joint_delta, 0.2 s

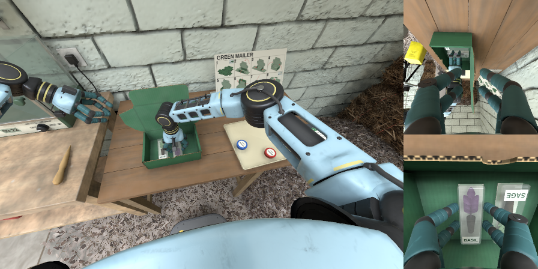R joints 87 1 -113 70 95 -67 -23, 479 35 26, 0 0 -100, -2 100 0, 40, tips 19 -27 130, 19 29 131, -19 28 130, -19 -28 131. L joints 74 55 -65 69 121 -87 -166, 554 261 231, 2 -71 -70, 100 3 0, 30, tips 18 23 131, 19 -23 131, -19 -23 131, -19 23 131. Torso joints 701. Base. Head -12 54. Camera 126 -13 591, 57 -12 -81, -21 -98 0

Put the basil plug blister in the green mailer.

R499500498501498503502505t500496500i500504500m500504500r500496500 L500499500499500500500501i500500500m500500500r500500500 B500500500
